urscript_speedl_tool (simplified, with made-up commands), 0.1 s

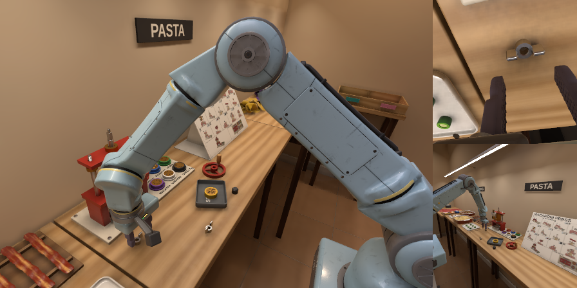R -167 482 371, 0 100 0, 48 0 88, 46. Base. Camera 528, 3 48 87, 100 -7 0

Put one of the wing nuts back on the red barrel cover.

speedl(in_tool([0.061, 0.007, 0.033, -0.02, -0.01, -0.18]), a=5)
rq_move(91)
set_base([0.000, 0.000, 0.00])
